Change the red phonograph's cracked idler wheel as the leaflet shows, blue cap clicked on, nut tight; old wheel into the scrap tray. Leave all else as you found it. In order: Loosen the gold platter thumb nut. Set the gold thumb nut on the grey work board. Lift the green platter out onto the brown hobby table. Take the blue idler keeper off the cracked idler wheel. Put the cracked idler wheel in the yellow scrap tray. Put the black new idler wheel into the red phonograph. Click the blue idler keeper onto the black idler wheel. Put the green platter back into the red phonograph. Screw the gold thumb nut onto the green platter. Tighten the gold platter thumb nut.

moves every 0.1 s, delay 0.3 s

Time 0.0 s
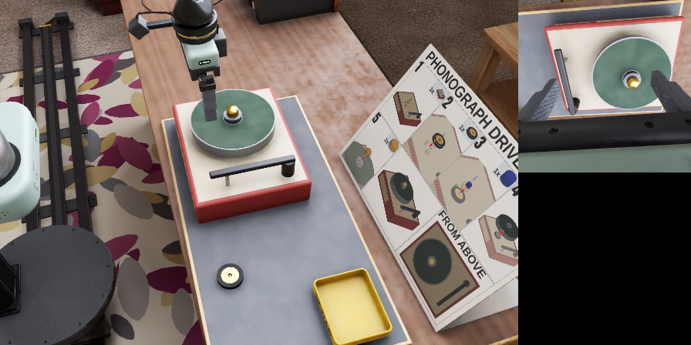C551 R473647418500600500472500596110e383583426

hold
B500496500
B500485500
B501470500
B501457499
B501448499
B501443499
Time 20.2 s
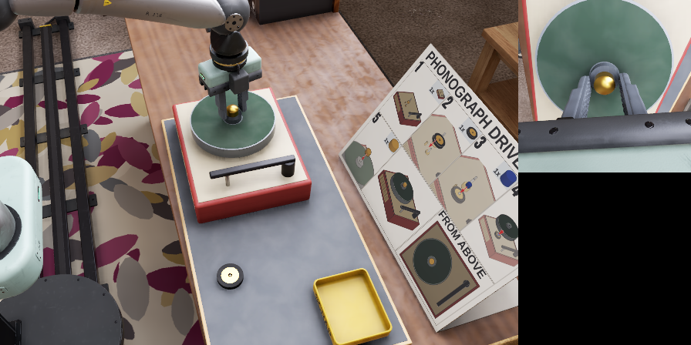C551 R484674436500600500586500551034e404588403

R500500500500554500500
R500500500500554500500
R500500500500551500500e498501506
R500500500500536500500
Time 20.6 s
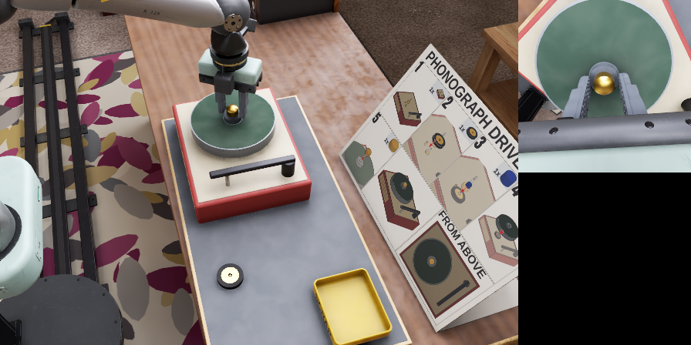C551 R484674436500600500592500460034e403589407

R500500500500519500500
R500500501500508500500
R500500500
hold
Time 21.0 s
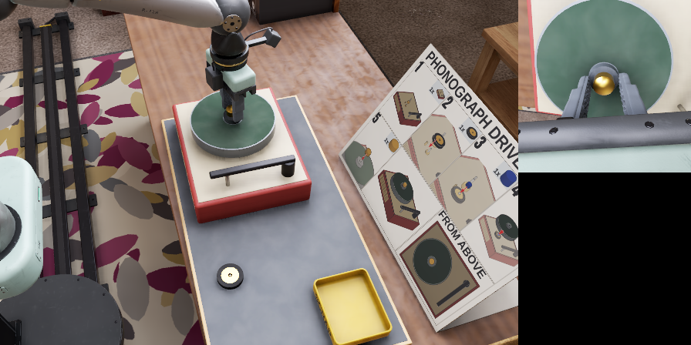C551 R484674436500600500552500415034e402589410

R500500500500500500466
hold
hold
hold
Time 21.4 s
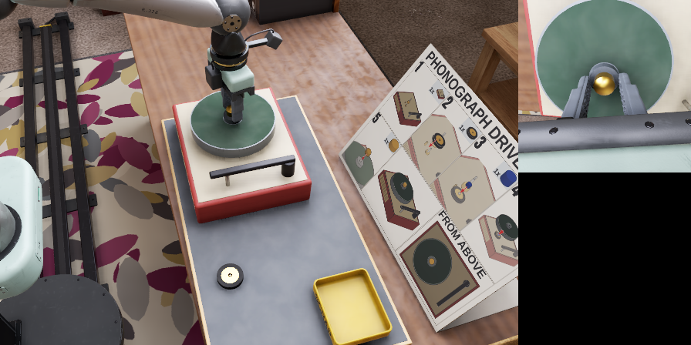C551 R484674436500600500546500411034e401589411

R500499500500499500500
R500498500500492500500
R500497500500483500500
R500496500500467500500
R500496500500452500500
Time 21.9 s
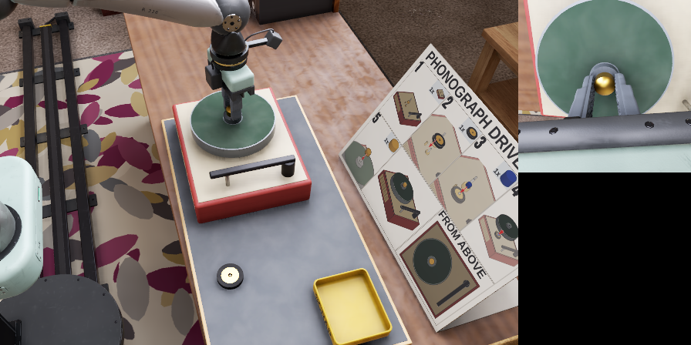C551 R484674436500600500546500411024e401589411

R500496499500447500500
R500496499500446500500
R500496499500446500500
R500497500500446500500
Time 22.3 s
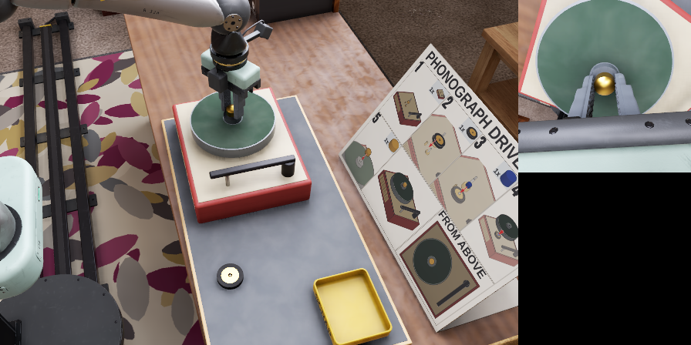C551 R484674436500600500582500443024e402589408

R500497500500446500500
R500497500500446500500
R500497499500446500500
R500497499501446500500
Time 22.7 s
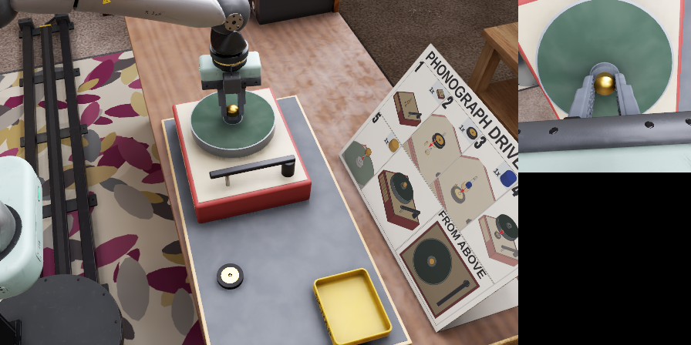C551 R484674436500600500597500523024e404589405

R501497500500446500500
R501497500500446500500
R501497500500445500500
R501497500500446500500e505501487
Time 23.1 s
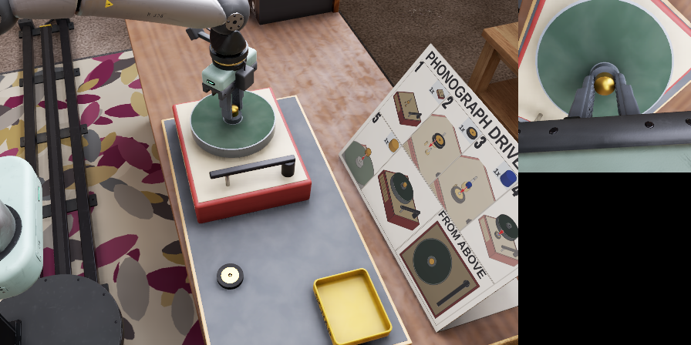C551 R484674436500600500549500587024e405588401

R501497500500446500500
R501497500500446500500
R501497500501446500500
R500497500501445500500
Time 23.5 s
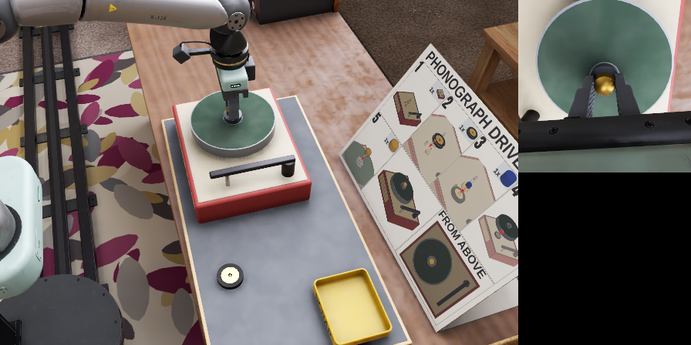C551 R484674436500600500468500595024e407589396

R500497500500446500500
R500497500500446500500
R500497500501446500500
R500497500501446500500
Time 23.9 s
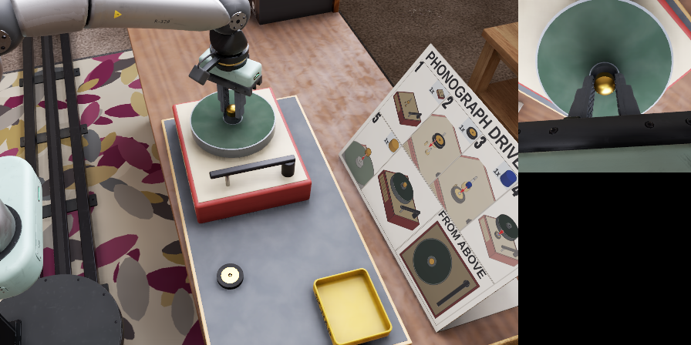C551 R484674436500600500408500540024e409590392

R500497500500446500500
R500497500500446500500
R500497500500446500500
R500497500501446500500
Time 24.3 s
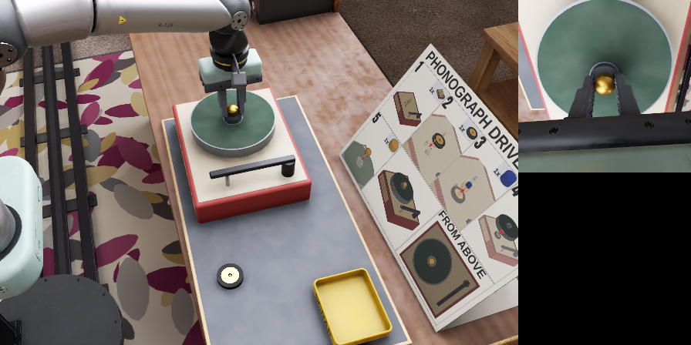C551 R484674436500600500409500459024e412591387

R500497500501445500500e508506485
R500497500500446500500
R500498500500446500500
R500497500501449500500
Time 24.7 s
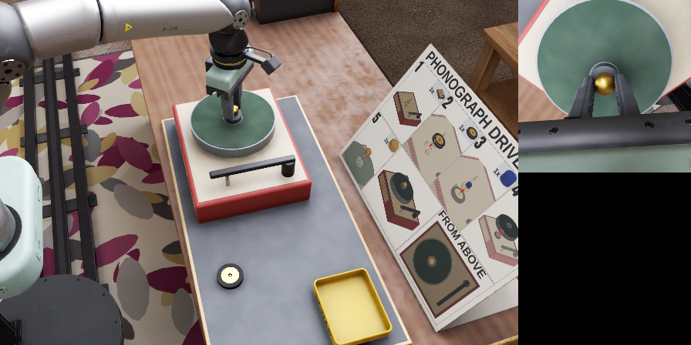C551 R484674436500600500469500405024e415593383

R500498500501464500500
R500499500500480500500e505506492
R499500500500491500500
hold
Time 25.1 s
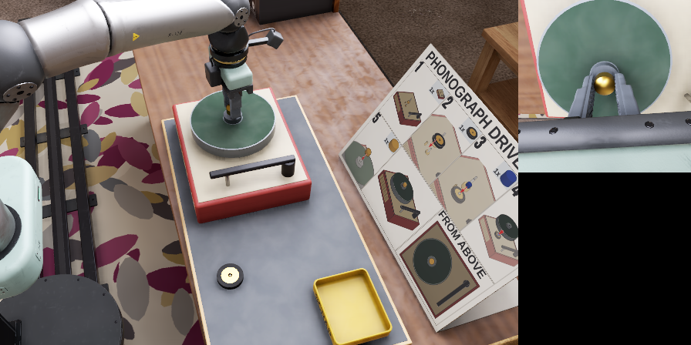C551 R484673436500600500548500412024e418596377

hold
hold
hold
hold
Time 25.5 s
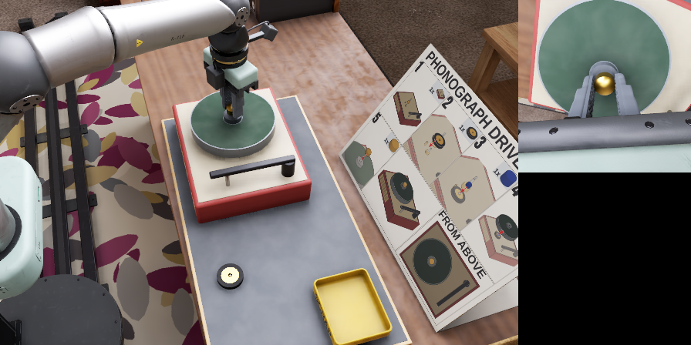C551 R484673436500600500564500423024e420597374

hold
R500500501
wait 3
R500490500
R500482498500501500500e498498498
R502479491500505500500e496497495
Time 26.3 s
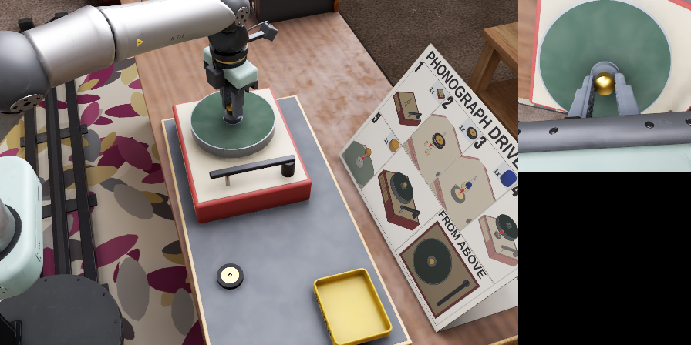C551 R484673436500600500563500423024e420598375

R505482483500509500500
R506489475500513500500
R508496470500516500500
R509501468500517501500
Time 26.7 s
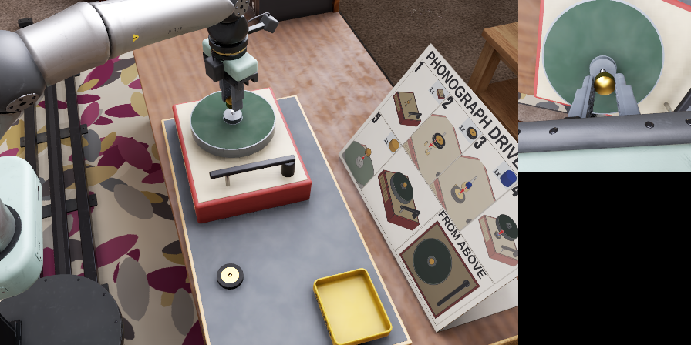C551 R485666434500600500561500421024e418596374

R508503469499517500500
R509504468499517500500
R508504468500517500500
R509504468500517500500
